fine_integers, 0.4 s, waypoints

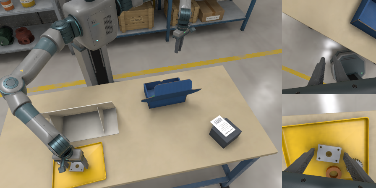R 583 -624 22, 0 1 -100, -73 -68 0, 95. L 486 343 150, 1 -10 -99, 3 -99 10, 25. Base. Camera 1110 -624 1068, -46 43 -78, 72 70 -4
58327,-62353,2236,-28757,12554,74,9540,48597,34325,15039,30374,448,74,2550,0,0,0

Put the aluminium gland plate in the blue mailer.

58317,-62356,1796,-28756,12541,18,9540,48581,34330,15038,30359,449,78,2549,0,11,4
